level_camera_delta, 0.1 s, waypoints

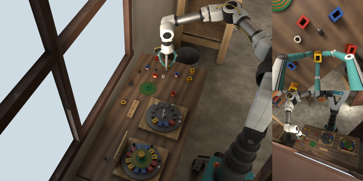R 190 1367 1326, 8 100 3, 13 -4 99, 32, tips 0 -23 199, 19 11 200, -20 11 199. Base. Camera 1386, 0 77 64, 100 0 0

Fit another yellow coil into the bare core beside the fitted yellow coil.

R499500500500500500492t500505500i496497500m504498500 B500500500
